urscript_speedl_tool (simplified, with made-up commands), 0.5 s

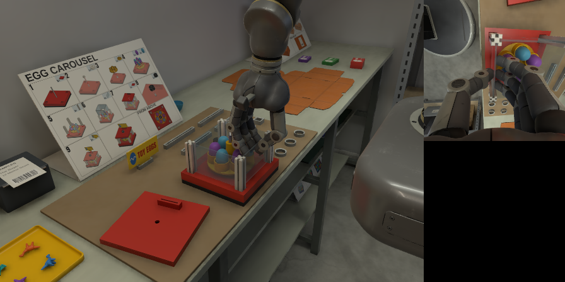R 83 393 696, -8 99 6, -81 -10 57, 0, tips 0 -11 176, 30 9 178, 0 10 178, -30 10 178. Base. Camera 1314, -2 48 88, 100 4 0

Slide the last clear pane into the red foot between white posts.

speedl(in_tool([0.000, 0.000, 0.000, 0.00, 0.00, 0.00]), a=5)
rq_move(243)
set_thumb([0.000, -0.037, 0.013])
set_index([0.000, 0.025, 0.006])
set_middle([0.000, 0.021, 0.005])
set_ring([0.000, 0.025, 0.006])
set_base([0.000, 0.000, 0.000])
